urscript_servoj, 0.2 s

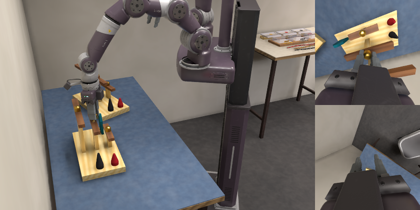R joints 35 -4 25 118 0 21 75, 353 -396 364, 28 -20 -94, -89 31 -33, 40. L joints 30 37 29 78 0 36 150, 443 412 194, 0 0 -100, 0 100 0, 24. Torso joints 816. Base. Camera -8 1460 845, 16 -86 -48, -98 -17 -1
servoj([0.6182, -0.0709, 0.4280, 2.0617, -0.0045, 0.3721, 1.3115]) # right
rq_move(146) # right
servoj([0.5297, 0.6527, 0.5004, 1.3637, 0.0026, 0.6255, 2.6136]) # left
rq_move(191) # left
set_torso([0.816])
set_base([0.000, 0.000, 0.0000])

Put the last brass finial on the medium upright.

servoj([0.6189, -0.0716, 0.4281, 2.0625, -0.0036, 0.3719, 1.3104]) # right
servoj([0.5235, 0.6709, 0.4909, 1.3434, 0.0044, 0.6354, 2.6181]) # left
rq_move(218) # left
set_base([0.000, 0.000, -0.0002])
